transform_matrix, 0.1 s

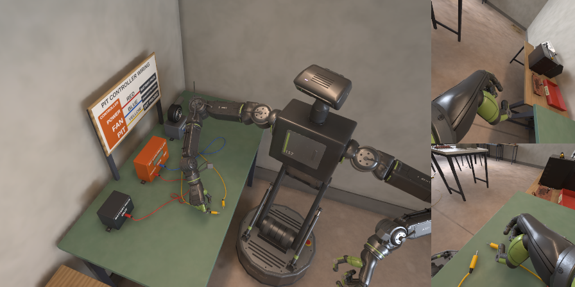R 397 -252 876, -25 45 -86, 88 48 -1, 13, tips 17 27 106, 17 67 108, 6 43 74, -10 40 66, -21 39 59. L 477 281 1080, 46 -75 -48, -74 -62 26, 12, tips 17 -28 106, 17 -66 108, 6 -44 74, -10 -40 66, -22 -39 59. Base. Camera 945 162 1963, -58 -41 -70, -58 81 1
right matrix: -0.408 0.878 -0.248 0.397 0.756 0.478 0.447 -0.252 0.511 -0.005 -0.859 0.876; gripper: 0.013; thumb: 0.017 0.027 0.106; index: 0.017 0.067 0.108; middle: 0.006 0.043 0.074; ring: -0.010 0.040 0.066; little: -0.021 0.039 0.059
left matrix: 0.489 -0.744 0.455 0.477 -0.243 -0.617 -0.748 0.281 0.838 0.255 -0.482 1.080; gripper: 0.012; thumb: 0.017 -0.028 0.106; index: 0.017 -0.066 0.108; middle: 0.006 -0.044 0.074; ring: -0.010 -0.040 0.066; little: -0.022 -0.039 0.059
base: 0.000 0.000 0.000

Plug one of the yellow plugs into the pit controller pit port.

right matrix: -0.409 0.878 -0.248 0.396 0.756 0.478 0.447 -0.250 0.511 -0.005 -0.859 0.865; thumb: 0.016 0.027 0.106; middle: 0.006 0.044 0.074; ring: -0.010 0.041 0.066
left matrix: 0.488 -0.744 0.456 0.476 -0.243 -0.617 -0.748 0.280 0.838 0.255 -0.482 1.081; thumb: 0.017 -0.027 0.107; middle: 0.006 -0.043 0.074; little: -0.021 -0.039 0.059
